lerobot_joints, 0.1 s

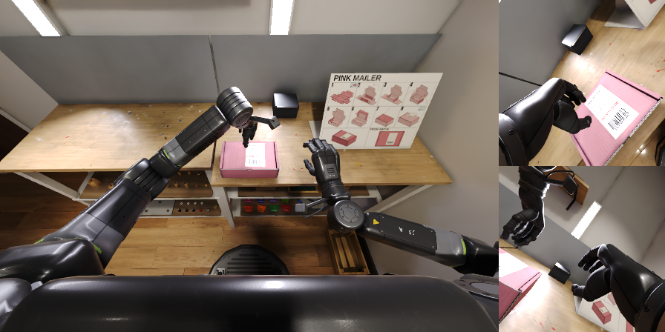R joints 20 62 -63 135 -56 -61 100, 421 -193 153, 82 11 -56, 56 7 83, 39, tips 15 20 124, 21 74 125, 4 74 125, -12 75 122, -27 77 109. L joints 56 12 -53 96 30 -94 36, 507 2 125, -7 9 -99, -94 33 9, 32, tips 15 -24 124, 21 -70 125, 4 -72 125, -12 -70 122, -27 -72 109. Torso joints 307. Base. Head 0 54. Camera 79 -2 586, 56 0 -83, 0 -100 0
{"right_j1.pos": 19.7, "right_j2.pos": 62.4, "right_j3.pos": -63.3, "right_j4.pos": 134.6, "right_j5.pos": -56.3, "right_j6.pos": -61.1, "right_j7.pos": 100.1, "right_grip.pos": 41, "right_thumb_x.pos": 14.6, "right_thumb_y.pos": 19.7, "right_thumb_z.pos": 124.3, "right_index_x.pos": 21.0, "right_index_y.pos": 74.1, "right_index_z.pos": 124.9, "right_middle_x.pos": 3.9, "right_middle_y.pos": 74.2, "right_middle_z.pos": 125.2, "right_ring_x.pos": -12.5, "right_ring_y.pos": 74.7, "right_ring_z.pos": 122.0, "right_little_x.pos": -27.5, "right_little_y.pos": 76.5, "right_little_z.pos": 109.4, "left_j1.pos": 55.8, "left_j2.pos": 11.8, "left_j3.pos": -53.2, "left_j4.pos": 95.9, "left_j5.pos": 30.0, "left_j6.pos": -94.0, "left_j7.pos": 36.1, "left_grip.pos": 33, "left_thumb_x.pos": 15.4, "left_thumb_y.pos": -24.1, "left_thumb_z.pos": 124.2, "left_index_x.pos": 20.6, "left_index_y.pos": -70.1, "left_index_z.pos": 125.2, "left_middle_x.pos": 4.1, "left_middle_y.pos": -71.6, "left_middle_z.pos": 125.2, "left_ring_x.pos": -12.2, "left_ring_y.pos": -70.1, "left_ring_z.pos": 121.6, "left_little_x.pos": -27.4, "left_little_y.pos": -72.1, "left_little_z.pos": 109.4, "t1.pos": 306.9, "forward.pos": 0.0, "left.pos": 0.0, "turn_left.pos": 0.0, "pan.pos": -0.1, "tilt.pos": 54.1}

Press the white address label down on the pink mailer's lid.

{"right_j1.pos": 19.7, "right_j2.pos": 62.3, "right_j3.pos": -63.4, "right_j4.pos": 134.7, "right_j5.pos": -56.3, "right_j6.pos": -61.0, "right_j7.pos": 100.0, "right_grip.pos": 41, "right_thumb_x.pos": 14.7, "right_thumb_y.pos": 19.5, "right_thumb_z.pos": 124.3, "right_index_x.pos": 21.0, "right_index_y.pos": 74.1, "right_index_z.pos": 124.9, "right_middle_x.pos": 4.0, "right_middle_y.pos": 74.0, "right_middle_z.pos": 125.1, "right_ring_x.pos": -12.5, "right_ring_y.pos": 74.7, "right_ring_z.pos": 122.0, "right_little_x.pos": -27.4, "right_little_y.pos": 76.7, "right_little_z.pos": 109.4, "left_j1.pos": 57.1, "left_j2.pos": 4.4, "left_j3.pos": -55.7, "left_j4.pos": 86.2, "left_j5.pos": 26.0, "left_j6.pos": -95.4, "left_j7.pos": 40.7, "left_grip.pos": 28, "left_thumb_x.pos": 15.4, "left_thumb_y.pos": -29.1, "left_thumb_z.pos": 123.2, "left_index_x.pos": 20.6, "left_index_y.pos": -67.1, "left_index_z.pos": 125.2, "left_middle_x.pos": 4.1, "left_middle_y.pos": -69.6, "left_middle_z.pos": 125.2, "left_ring_x.pos": -12.3, "left_ring_y.pos": -70.0, "left_ring_z.pos": 121.7, "left_little_x.pos": -27.4, "left_little_y.pos": -71.9, "left_little_z.pos": 109.4, "t1.pos": 306.9, "forward.pos": -0.1, "left.pos": 0.0, "turn_left.pos": 0.0, "pan.pos": 0.0, "tilt.pos": 54.1}
